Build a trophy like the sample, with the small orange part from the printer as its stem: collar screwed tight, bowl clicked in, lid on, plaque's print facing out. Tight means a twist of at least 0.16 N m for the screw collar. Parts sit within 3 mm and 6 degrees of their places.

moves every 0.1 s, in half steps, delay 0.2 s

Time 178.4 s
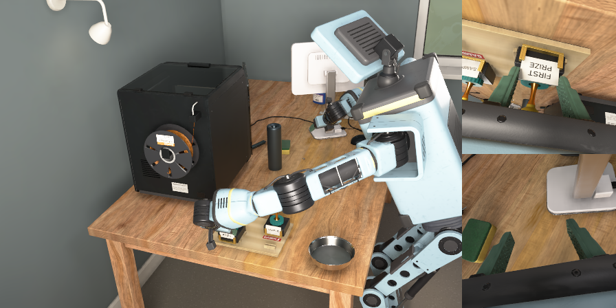C528 R589743773478567571596500529076e669693770 L482756597526577559408500540055e534682541

L500512500
L500506500
hold
hold
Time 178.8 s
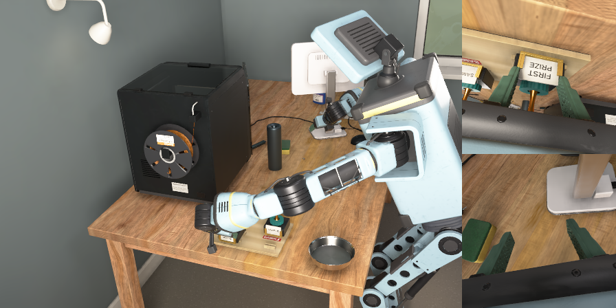C528 R589743773478567571596500529076e669693770 L483758597526576560408499540055e534684541

L501504498497500500517
hold
hold
hold
L500498500
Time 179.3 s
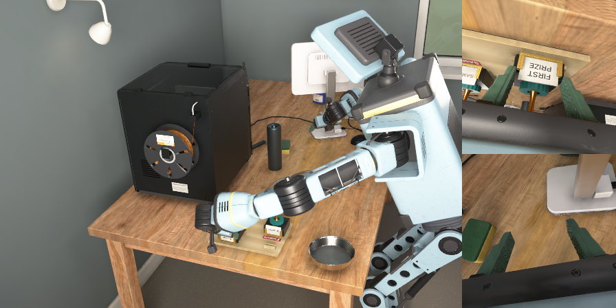C528 R589743773478567571596500529076e669693770 L482759597525577559408499540064e534684541

L498492496
L496484492503500500500
L494466485506500499500
L493448480508500496500
